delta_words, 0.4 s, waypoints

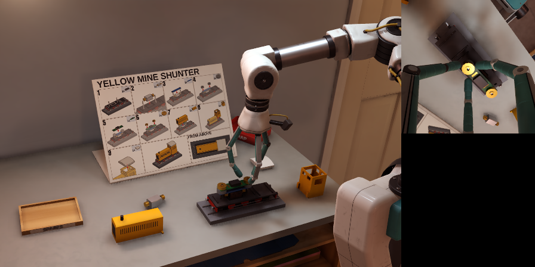R 171 774 1185, 0 100 0, -73 0 -68, 30, tips 0 -22 200, 18 11 199, -19 11 200. Camera 878, 3 48 88, 100 -5 0

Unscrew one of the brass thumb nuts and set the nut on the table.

R down 8 cw 16 open 1t500500500i500500500m501500500
